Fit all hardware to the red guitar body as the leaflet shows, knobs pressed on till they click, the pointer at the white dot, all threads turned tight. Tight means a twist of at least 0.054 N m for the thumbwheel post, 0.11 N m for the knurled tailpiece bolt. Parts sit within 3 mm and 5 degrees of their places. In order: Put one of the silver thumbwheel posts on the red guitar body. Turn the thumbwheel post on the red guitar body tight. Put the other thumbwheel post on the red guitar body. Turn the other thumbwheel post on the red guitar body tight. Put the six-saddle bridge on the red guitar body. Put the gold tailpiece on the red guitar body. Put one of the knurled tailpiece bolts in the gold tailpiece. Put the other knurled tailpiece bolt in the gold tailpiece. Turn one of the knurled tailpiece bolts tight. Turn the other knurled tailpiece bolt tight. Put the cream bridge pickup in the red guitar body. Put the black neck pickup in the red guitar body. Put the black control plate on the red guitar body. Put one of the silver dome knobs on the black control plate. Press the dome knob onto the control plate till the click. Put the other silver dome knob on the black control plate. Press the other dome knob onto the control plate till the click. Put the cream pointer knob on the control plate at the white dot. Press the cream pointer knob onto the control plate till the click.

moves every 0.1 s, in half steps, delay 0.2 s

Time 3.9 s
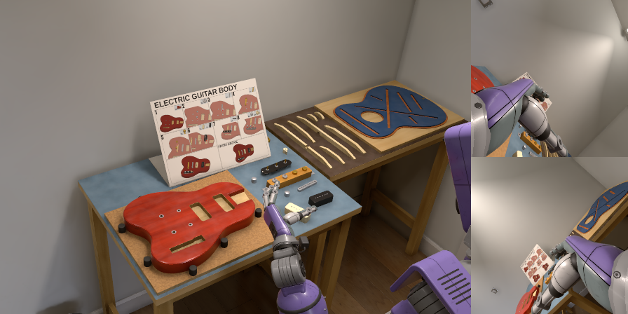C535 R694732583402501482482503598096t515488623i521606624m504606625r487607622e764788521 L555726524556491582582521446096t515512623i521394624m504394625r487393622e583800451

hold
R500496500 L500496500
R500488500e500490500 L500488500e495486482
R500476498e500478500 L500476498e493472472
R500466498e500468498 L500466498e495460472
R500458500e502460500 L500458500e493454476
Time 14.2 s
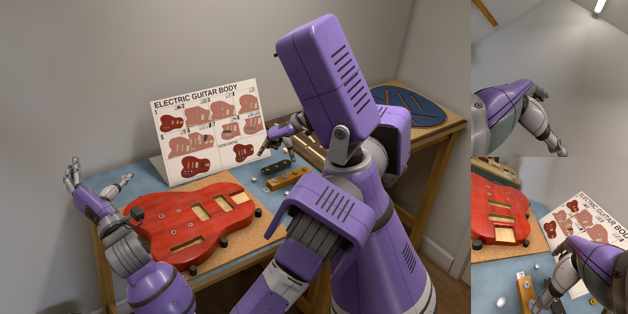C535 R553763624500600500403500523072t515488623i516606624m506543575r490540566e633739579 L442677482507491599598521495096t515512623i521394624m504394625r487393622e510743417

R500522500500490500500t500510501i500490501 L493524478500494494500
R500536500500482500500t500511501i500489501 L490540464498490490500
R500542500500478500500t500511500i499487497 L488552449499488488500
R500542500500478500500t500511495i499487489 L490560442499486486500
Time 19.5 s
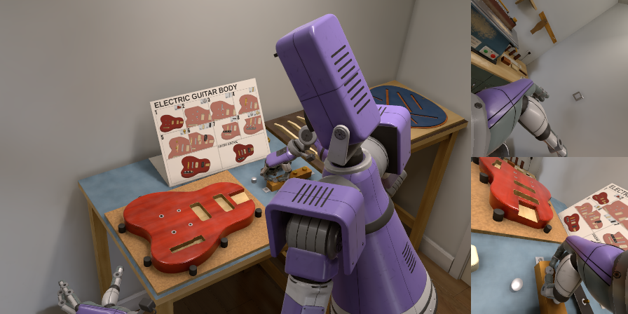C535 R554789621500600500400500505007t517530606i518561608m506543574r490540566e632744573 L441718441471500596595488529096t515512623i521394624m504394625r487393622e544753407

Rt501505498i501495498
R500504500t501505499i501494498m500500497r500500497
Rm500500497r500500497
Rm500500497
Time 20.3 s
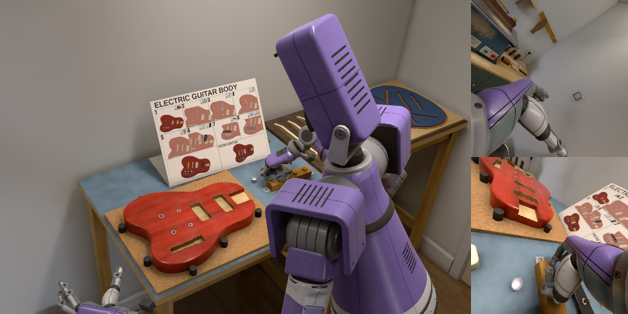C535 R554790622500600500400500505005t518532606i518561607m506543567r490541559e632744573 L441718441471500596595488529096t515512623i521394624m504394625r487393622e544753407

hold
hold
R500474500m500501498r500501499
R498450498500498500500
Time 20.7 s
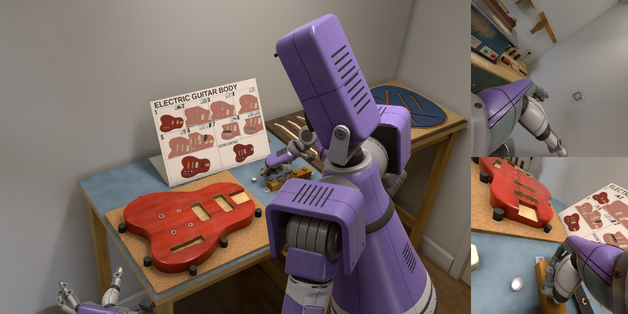C535 R554790622500600500400500505005t518532606i518561607m506543564r490542556e632744573 L441718441471500596595488529096t515512623i521394624m504394625r487393622e544753407

R475442485500492500500
R449452466498484500500
R432462455500476500500
R424474451500468500500
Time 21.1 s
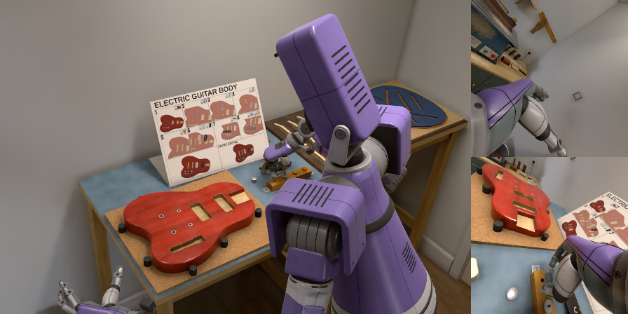C535 R547778617500600500400500496006t518532606i518561608m506544563r490543556e630742578 L441718441471500596595488529096t515512623i521394624m504394625r487393622e544753407

R420480447500462500500
R420484449500462502500
R418488446498464502500e421508515
R418490444498464500500e414508508
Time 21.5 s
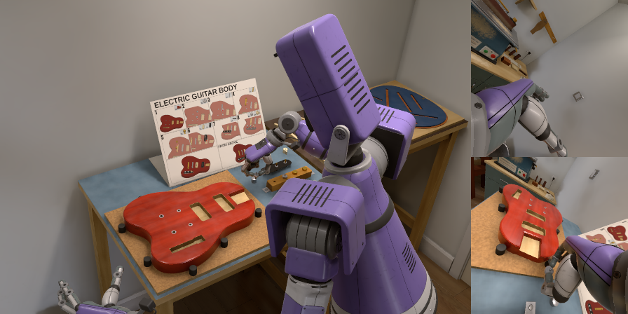C535 R529774605500600501405500469006t518532606i518561608m506544563r490543556e618741585 L441718441471500596595488529096t515512623i521394624m504394625r487393622e544753407

R418492446500464500500
R416494446500462502500
R418496446500462502500
R420496447500464502500
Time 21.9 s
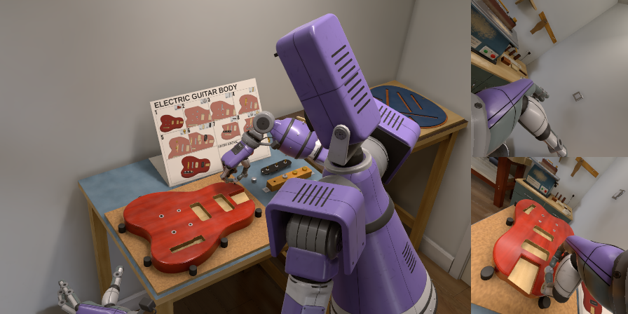C535 R513773595500600500415500447006t518532606i518561608m506544563r490543556e598742586 L441718441471500596595488529096t515512623i521394624m504394625r487393622e544752407

R418498444500464500500
R418500444500464500500
R418502446500464502500
R416504446500464502500
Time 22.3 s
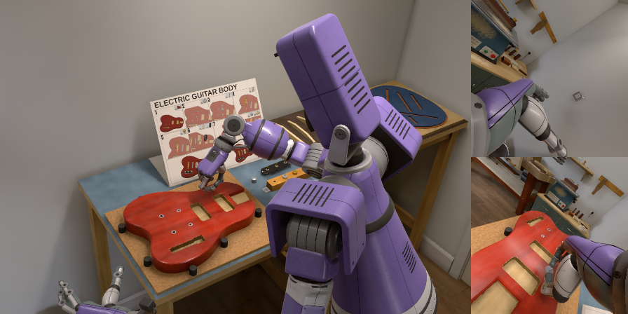C535 R495772583500600500433500426006t518532606i518561608m506544563r490543556e577739584 L441718441471500596595488529096t515512623i521394624m504394625r487393622e544752407

R422508451500470500500
R432512455500478500500
R451520466500488502500
R473526481502496502500
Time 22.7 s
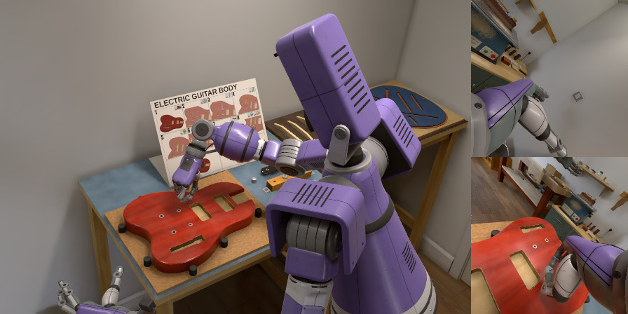C535 R476775571500600499454499411006t518532606i518561608m506544563r490543556e556731577 L441718441471500596595488529096t515512623i521394624m504394625r487393622e544752407

R488518493
R496506498500500500500
hold
Rt499504498i501493497m500501500
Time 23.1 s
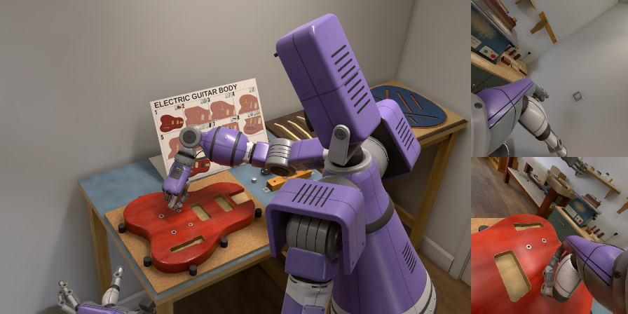C535 R474778570500600500454500411006t518532606i518561608m506544563r490543556e552730574 L441718441471500596595488529096t515512623i521394624m504394625r487393622e544752407

hold
hold
hold
hold
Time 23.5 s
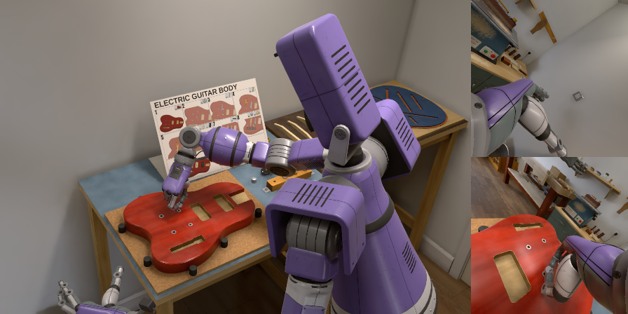C535 R474778570500600500454500411006t517532606i518561608m506545563r490543556e552730574 L441718441471500596595488529096t515512623i521394624m504394625r487393622e544752407

hold
R498500500
hold
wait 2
R500500500502500500500
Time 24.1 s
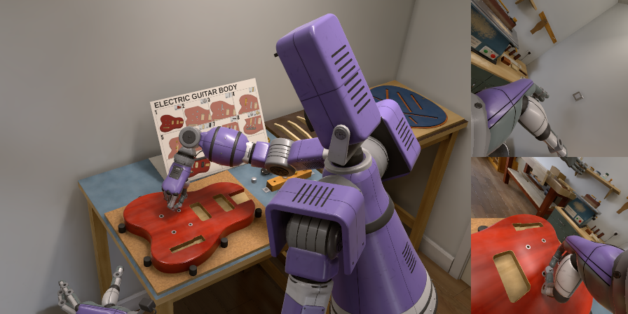C535 R474778570500600500454500411006t517532606i518561608m506545563r490543556e552729574 L441718441471500596595488529096t515512623i521394624m504394625r487393622e544752407

R498502500504500498500
R498504498506500496500
R498502498508500496500
R498504500506500496500
R500504500504500498500
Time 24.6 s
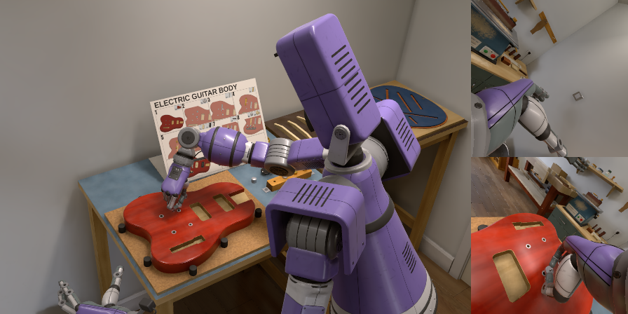C535 R473778570502600503454504411006t517532606i518561608m506545563r490543556e551729573 L441718441471500596595488529096t515512623i521394624m504394625r487393622e544752407

R500506500
R500506500
R500506500
R500508500
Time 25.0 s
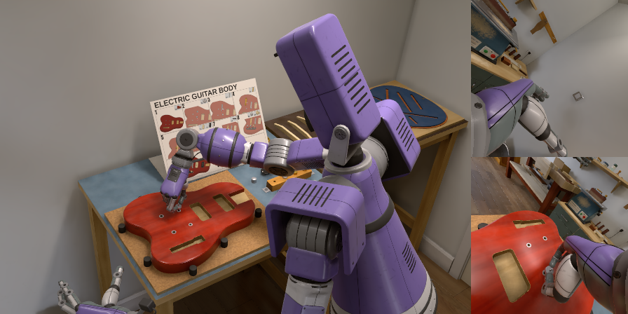C535 R473779570503600506454507411006t517532606i518561608m506545563r490543556e550729573 L441718441471500596595488529096t515512623i521394624m504394625r487393622e544752407

R500510500
R500508500
R500506500
R500506500t500505498i502492496
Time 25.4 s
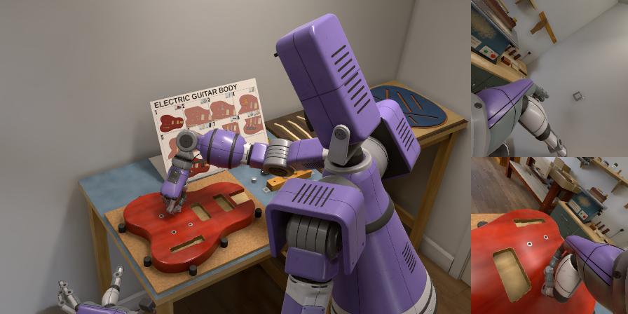C535 R473781570503600506454507411006t517532606i518561608m506545563r490543556e550729572 L441718441471500596595488529096t515512623i521394624m504394625r487393622e544752407

R500500500
hold
hold
hold
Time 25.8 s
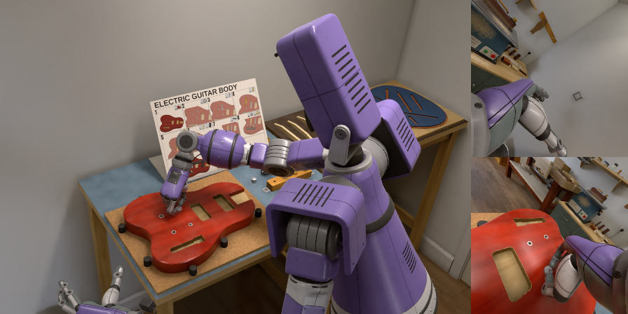C535 R473781570503600506454507411006t517532606i519561608m506545563r490543556e550729572 L441718441471500596595488529096t515512623i521394624m504394625r487393622e544753407

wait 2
R502500500500522502500t500503499i500493496
R502500502500548504500t500501500i500495498m500500501r500500501
R502502502502576504500m500499502r500500502
R502502502502596504500t501502499i501494497
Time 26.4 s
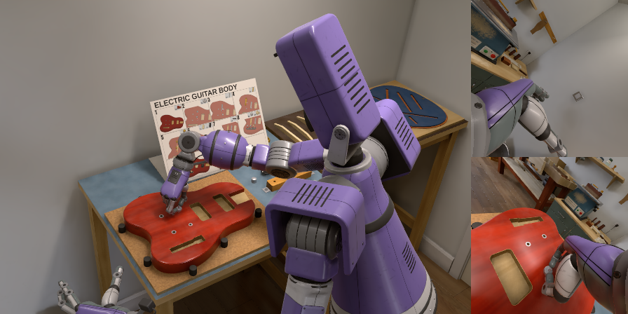C535 R473781570503600506440506421006t517532606i518561608m506545563r490543556e555734573 L441718441471500596595488529096t515512623i521394624m504394625r487393622e544752407

R504502502502604506500t501503499
R504502502502608508500t501504498i501493496m500500499r500500499e548558460
R502502500504608508500m500501499
R502502498504610506500t501505498i502492496e510532452
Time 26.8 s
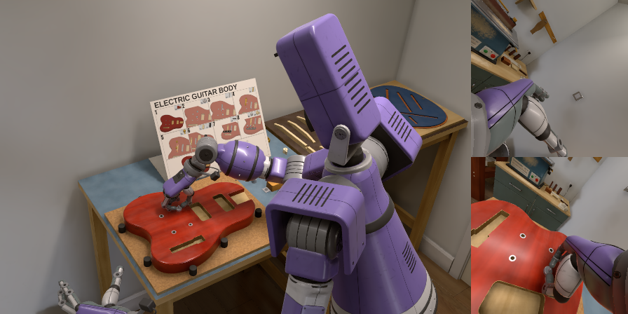C535 R474781571503600506402504483005t517532606i518560608m506544564r490543558e568746569 L441718441471500596595488529096t515512623i521394624m504394625r487393622e544753407

R502502498504610506500e493506480
R502502498504608508500m500500499r500501499e474488493
R500502498504606508500e455490468
R498502498504608506500
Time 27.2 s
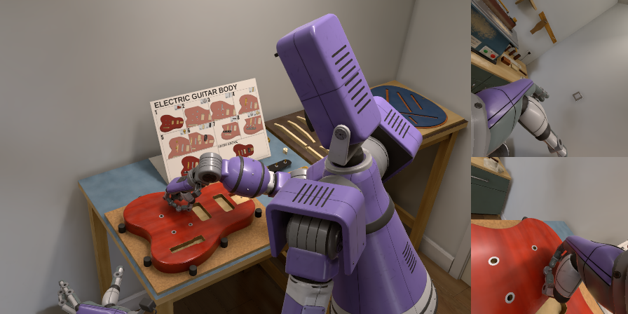C535 R475781571503600505420499560006t516532607i519560608m506545563r490543556e567748564 L441718441471500596595488529096t515512623i521394624m504394625r487393622e544752407

R498504496504606506500
R496504496504602504500e424462447
R496504496504584504500e431450477
R496502498504560502500e448454488
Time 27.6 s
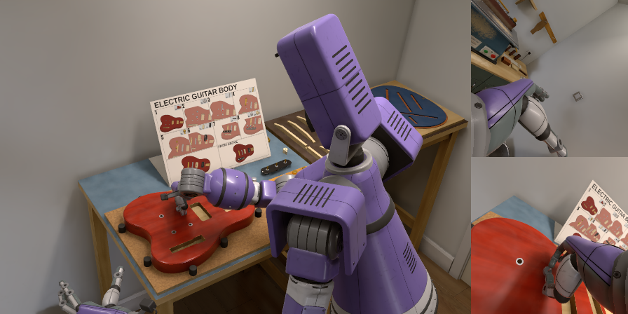C535 R476781570502600505486496599006t515532607i519560608m506545563r490544556e552744551 L441718441471499596595488529096t515512623i521394624m504394625r487393622e544753407

R496502500502534500500
hold
hold
Rt504505498
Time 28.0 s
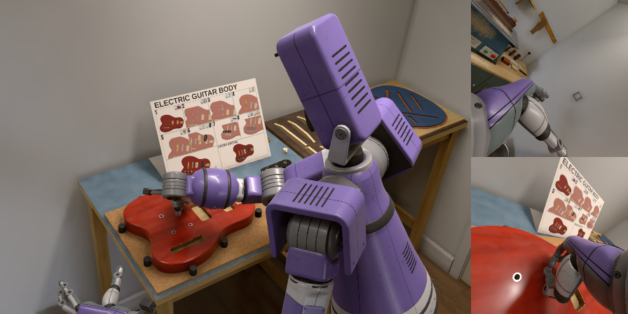C535 R476780569503600506515494599006t515532607i519560608m506545563r490544556e546738549 L441718441471499596595488529096t515512623i521394624m504394625r487393622e544752407

R498500500
hold
hold
hold
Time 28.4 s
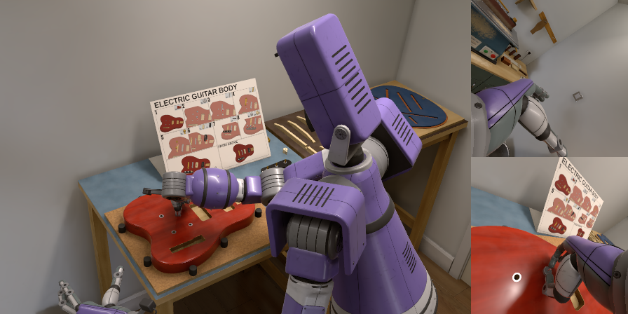C535 R476780569503600506515494599006t516532607i519560608m506545563r490544556e546739549 L441718441471500596595488529096t515512623i521394624m504394625r487393622e544752407

R500500500
hold
hold
hold
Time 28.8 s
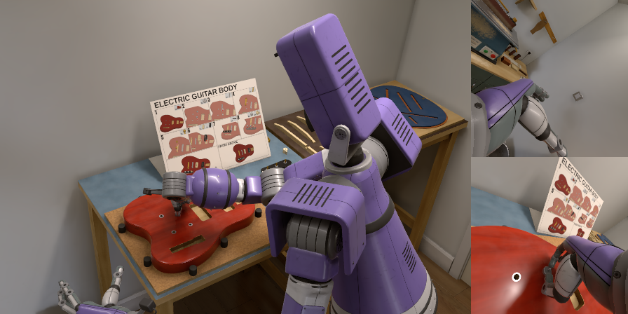C535 R476780569503600506515494599006t517532607i519560608m506545563r490544556e546739549 L441718441471500596595488529096t515512623i521394624m504394625r487393622e544752407

Ri501493496
Rt501503499i500497498
Rt500499500i500501500
hold
Rt500498500i500502500
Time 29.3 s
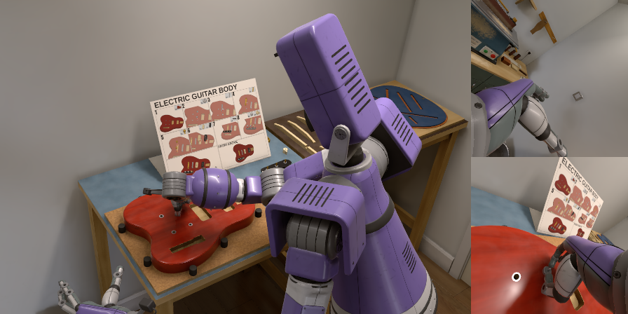C535 R476780569503600506515494599006t518532607i519560608m506545563r490544556e546739549 L441718441471500596595488529096t515512623i521394624m504394625r487393622e544752407

Rt500496500i500505500m500499502r500499502
Rt500498500i499504500m500499506r500498506
Rm500500507r500497506
Rm500500506r500498507
Rm500500506
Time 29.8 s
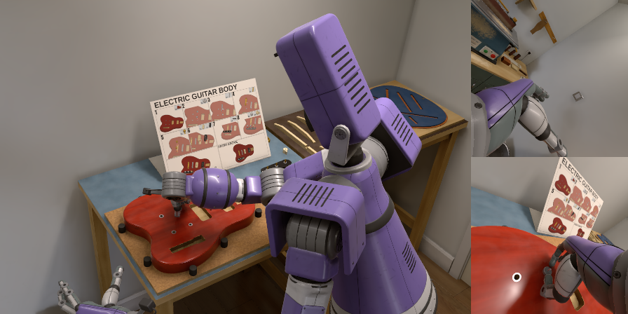C535 R476780569503600506515494599011t518528607i518565608m506544566r490542559e546739549 L441718441471500596595488529096t515512623i521394624m504394625r487393622e544752407

Rr500500503
Rr500500502
hold
Rm500500501
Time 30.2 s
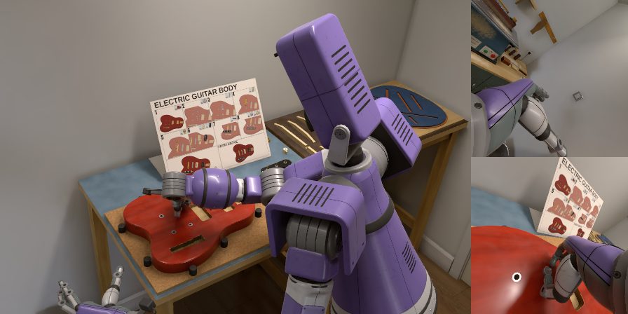C535 R476780569503600506515494599011t518529607i518565608m506544573r490540566e546739549 L441718441471500596595488529096t515512623i521394624m504394625r487393622e544752407

R498502502
R496502502
R496502502500486500500e507500522
R498502502498466498500
R500500504498442496500
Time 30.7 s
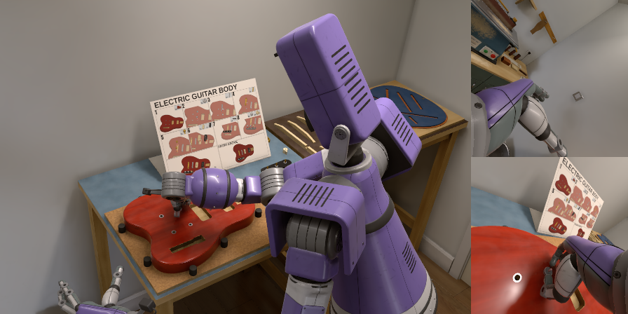C535 R475781570503600506511494599011t518529607i518565608m506544574r490540566e546738551 L441718441471500596595488529096t515512623i521394624m504394625r487393622e544752407

R498500502498418496500e559524565
R498500502496406496500
R500502502496402494500
R500500502496402494500
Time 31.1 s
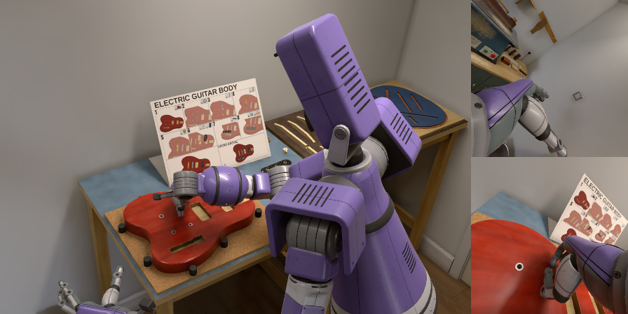C535 R475781570503600506456496590011t518529607i518565608m506544574r490540566e558743563 L441718441471499596595488529096t515512623i521394624m504394625r487393622e544753407

R498500500496400494500
R496500500496400496500
R496498502494402496500
R498498502494404496500
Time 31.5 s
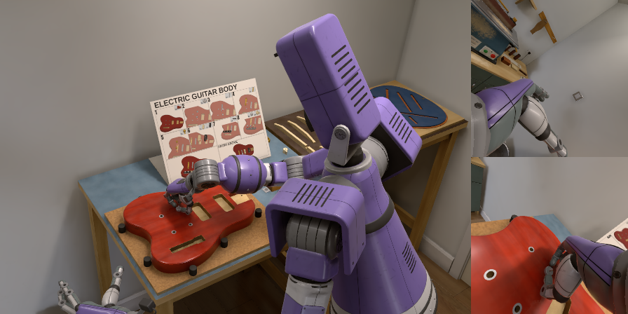C535 R474781570503600507407501535011t518529607i518565608m506544574r490540566e569740578 L441718441471499596595488529096t515512623i521394624m504394625r487393622e544752407

R498498502494402496500
R496500502494402494500
R496498502496402494500
R496496500496402496500
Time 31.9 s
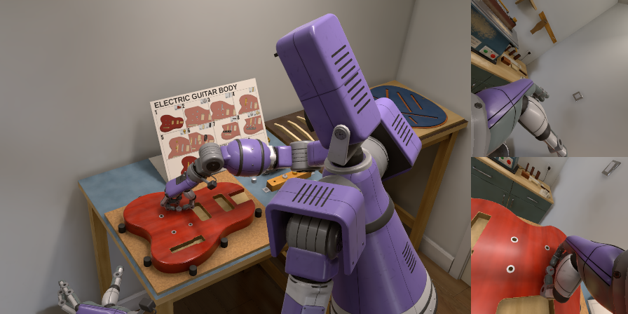C535 R474781570503600506404505473011t518529607i518565608m506544574r490540566e568731586 L441718441471500596595488529096t515512623i521394624m504394625r487393622e544753407

R496498498494404496500
R494500498492418498500
R494504500488446503500
R496506500490470504500
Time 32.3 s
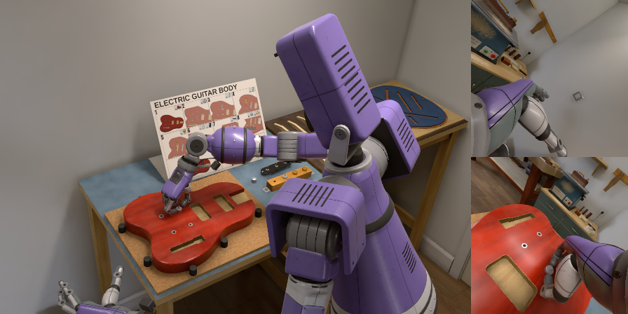C535 R473781570502600505451505413011t518529607i518565608m506544574r490540566e553724580 L441718441471500596595488529096t515512623i521394624m504394625r487393622e544753407

R498504500496490502500
hold
hold
Rt500501500i500499500
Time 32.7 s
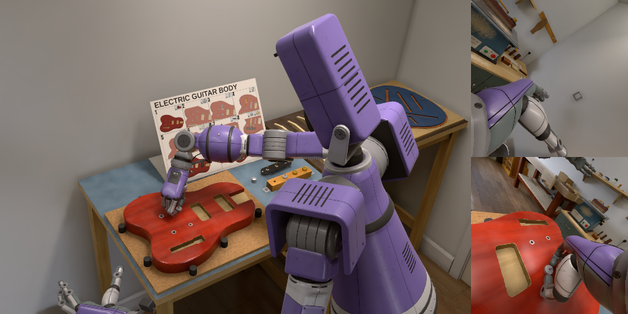C535 R473782570499600500463499407011t518529607i518565608m506544574r490540566e548721577 L441718441471500596595488529096t515512623i521394624m504394625r487393622e544753407

Rt500505500i500494500
hold
R500500500500502500500i501494500
R500500500500506500500t500499499i500499499
R500502500500522500500t501502498i501497498m500500499r500500499
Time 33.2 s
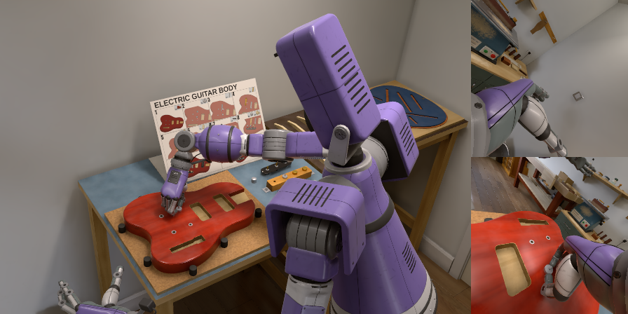C535 R473782570500600500463500407006t517531607i518561609m506544574r490540566e548721577 L441718441471500596595488529096t515512623i521394624m504394625r487393622e544753407

R500502502500542500500t501505497i501495497m500500497r500500497
R502500502500566500500t501506497i501495497
R502500502500588500500t501506497i501494497m500500497r500500497
R502500500500592502500t501506498m500500497r500500497
